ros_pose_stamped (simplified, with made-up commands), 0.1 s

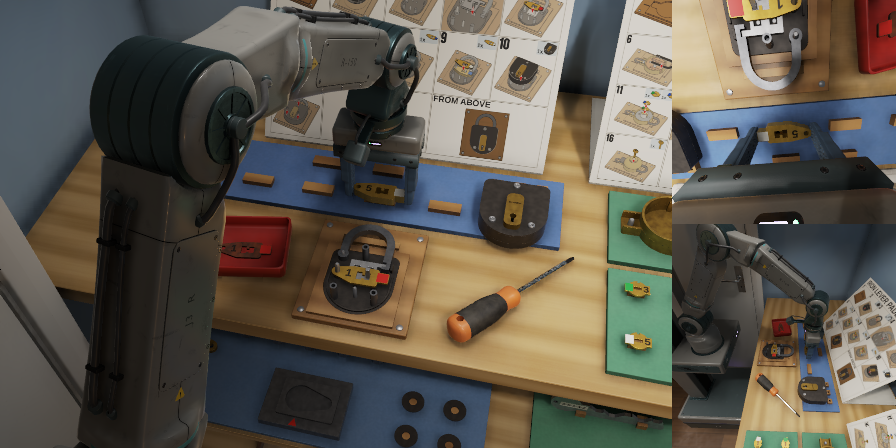R 569 -106 879, -1 0 -100, 0 100 0, 72. Camera -93 -257 1584, 63 21 -75, 25 -97 -6
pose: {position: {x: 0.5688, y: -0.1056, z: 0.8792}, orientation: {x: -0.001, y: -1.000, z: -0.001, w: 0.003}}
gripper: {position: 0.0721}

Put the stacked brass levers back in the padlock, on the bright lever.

pose: {position: {x: 0.5683, y: -0.1055, z: 0.8857}, orientation: {x: -0.001, y: -1.000, z: -0.001, w: 0.003}}
gripper: {position: 0.0576}
